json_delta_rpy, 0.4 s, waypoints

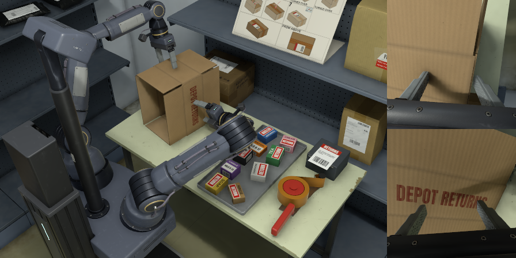R 510 -38 132, 10 97 -20, 28 -22 -93, 90. L 537 159 269, -4 -24 -97, 13 96 -24, 80. Base. Camera -490 -941 1218, 54 52 -66, 66 -75 -5

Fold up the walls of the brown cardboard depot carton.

{"right": {"position": {"x": 1.1, "y": 22.8, "z": 1.5}, "rotation": {"roll": 13.0, "pitch": 16.0, "yaw": -10.1}}, "left": {"position": {"x": 0.8, "y": 5.1, "z": -8.5}, "rotation": {"roll": -23.5, "pitch": 3.2, "yaw": -0.6}, "grip": 0.82}, "base": {"forward": -0.1, "left": 0.1, "turn_left": 0.0}}
